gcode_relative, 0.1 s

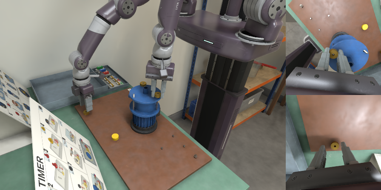R 567 -198 61, 0 -1 -100, -15 99 0, 44. L 364 55 204, 0 0 -100, 72 -70 0, 24. Base. Camera 784 547 639, -48 -67 -57, -83 56 3

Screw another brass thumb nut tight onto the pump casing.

T2 G91 G1 X0.0 Y0.0 Z0.0 A0.0 B0.1 C-11.9 S0.3
